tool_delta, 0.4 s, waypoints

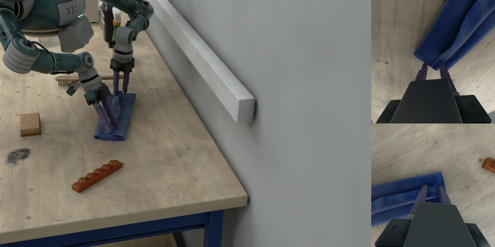R -219 813 1439, 38 91 -13, -32 0 -95, 30. L -222 815 1713, -11 99 13, -75 0 -66, 30. Camera 848, 1 48 87, 100 -3 0

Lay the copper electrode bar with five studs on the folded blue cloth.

R484504493 L489512502
